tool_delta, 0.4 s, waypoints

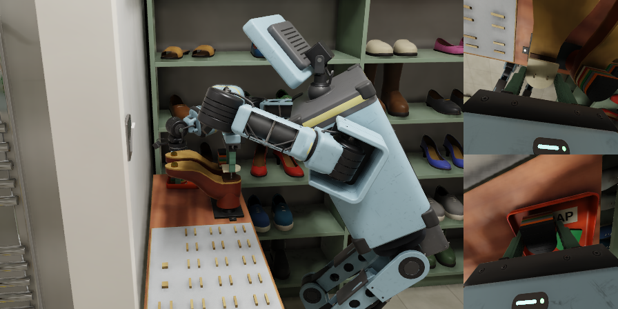R -204 699 1714, 0 100 0, 0 0 100, 61. L -1 549 1466, 0 100 1, -13 -1 99, 57. Base. Camera 723, 0 33 94, 100 0 0

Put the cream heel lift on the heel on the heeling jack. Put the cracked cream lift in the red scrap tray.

R500500500500499498500 L500500510501500499490 B499500500
